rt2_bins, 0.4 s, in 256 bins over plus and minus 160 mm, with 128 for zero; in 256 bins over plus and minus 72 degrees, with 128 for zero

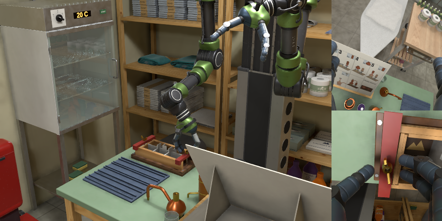R 319 -122 874, -1 -1 -100, 28 -96 1, 34, tips 0 -26 146, 12 25 146, -12 25 147. L 548 254 1410, 80 10 -59, 31 -91 28, 126, tips 0 75 145, 12 -74 147, -12 -74 147. Base. Camera 1467 817 1626, -69 -63 -36, -67 74 -2

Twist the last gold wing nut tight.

0 136 121 131 128 128 128 187 128 128 128 128 128 128 128 128 128 128 128 128 128 128 128 0 128 128 128 128 128 128 128 128 128 128 128 128
